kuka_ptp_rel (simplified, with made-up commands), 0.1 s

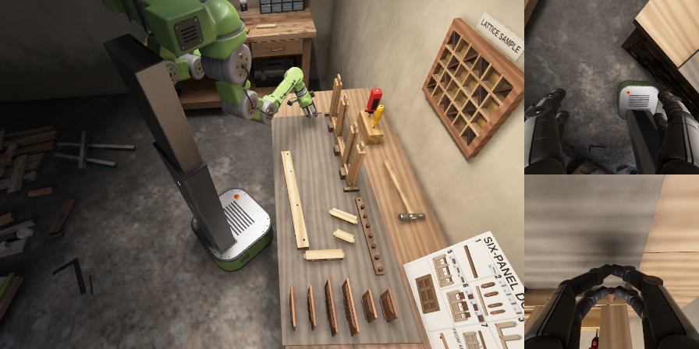R joints -19 10 23 60 129 96 121, 594 -117 63, 32 -27 -91, 65 76 0, 0, tips 19 -6 145, 18 5 145, -18 12 147, -18 -13 146. L joints 19 -34 92 55 59 -147 130, 425 315 231, 0 0 -100, 0 -100 0, 126, tips 18 74 147, 18 -74 147, -18 -74 147, -18 74 147. Torso joints 814. Base. Camera -297 -844 989, 36 51 -78, 76 -65 -8

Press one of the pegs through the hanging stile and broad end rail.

R: GRIP(0.4)
